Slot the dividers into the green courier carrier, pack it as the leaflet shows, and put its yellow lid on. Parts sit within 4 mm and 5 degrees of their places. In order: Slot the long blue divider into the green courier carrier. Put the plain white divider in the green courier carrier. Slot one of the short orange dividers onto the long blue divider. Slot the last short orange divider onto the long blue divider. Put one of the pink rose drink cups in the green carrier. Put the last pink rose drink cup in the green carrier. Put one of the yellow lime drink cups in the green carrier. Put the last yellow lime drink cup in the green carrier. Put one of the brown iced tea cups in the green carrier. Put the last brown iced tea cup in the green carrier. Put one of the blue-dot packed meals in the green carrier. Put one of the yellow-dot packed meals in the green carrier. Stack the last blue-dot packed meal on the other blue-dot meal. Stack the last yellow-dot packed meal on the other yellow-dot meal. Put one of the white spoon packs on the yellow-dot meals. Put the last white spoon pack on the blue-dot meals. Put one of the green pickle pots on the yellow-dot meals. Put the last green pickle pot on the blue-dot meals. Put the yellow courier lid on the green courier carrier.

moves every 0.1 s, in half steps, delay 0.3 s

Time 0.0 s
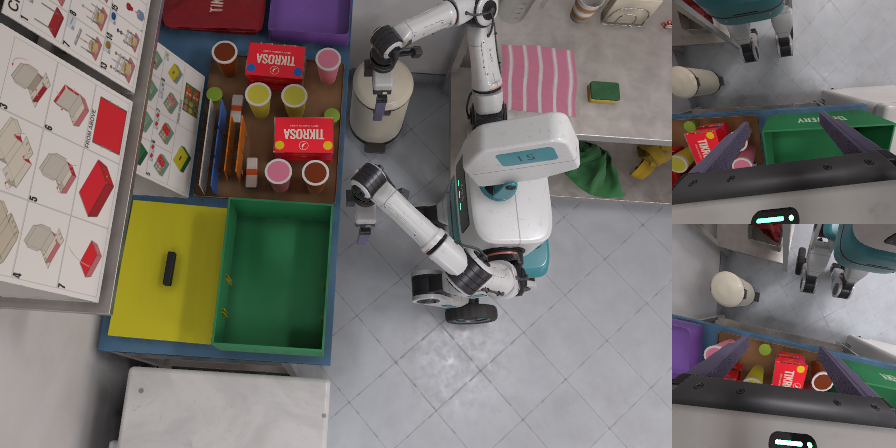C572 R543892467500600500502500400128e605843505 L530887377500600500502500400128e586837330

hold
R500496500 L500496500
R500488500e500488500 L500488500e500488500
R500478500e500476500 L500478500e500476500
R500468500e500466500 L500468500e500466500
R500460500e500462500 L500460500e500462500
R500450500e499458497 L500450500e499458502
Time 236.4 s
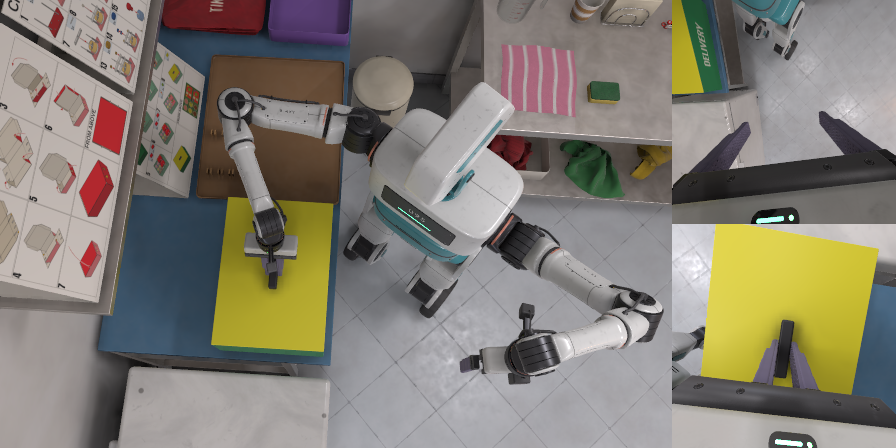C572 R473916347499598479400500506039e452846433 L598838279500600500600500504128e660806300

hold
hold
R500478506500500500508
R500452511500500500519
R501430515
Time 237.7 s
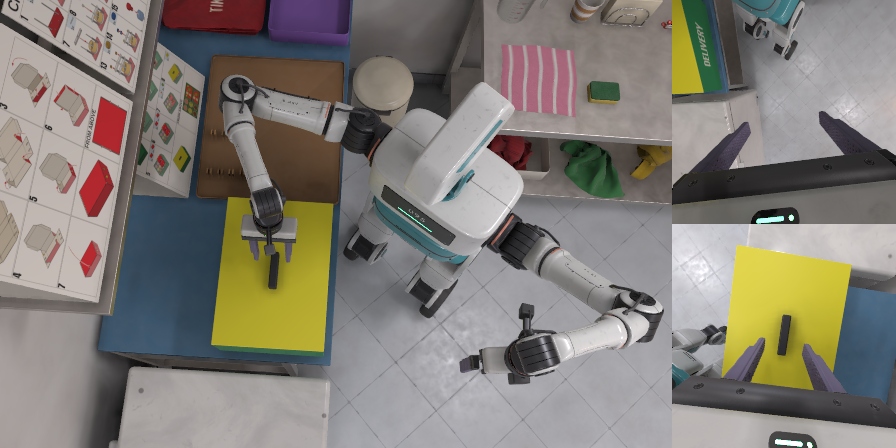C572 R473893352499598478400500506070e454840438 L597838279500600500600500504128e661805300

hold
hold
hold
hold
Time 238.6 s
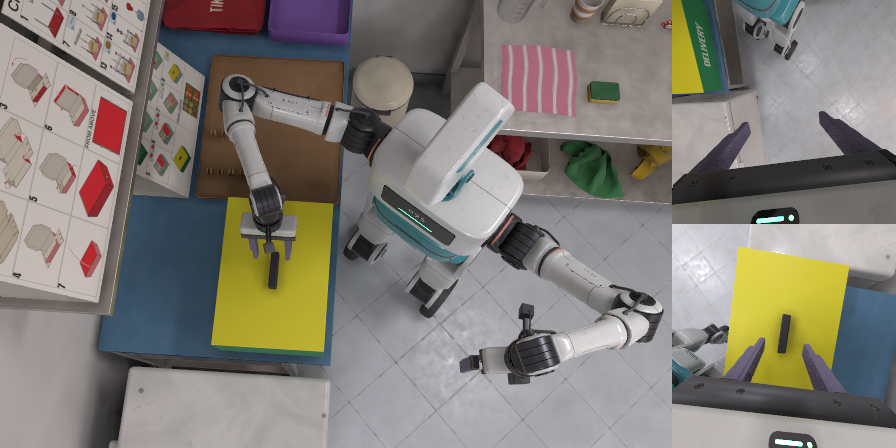C572 R473892352499598479400500506070e454840438 L597838279500600500600500504128e661805300

done
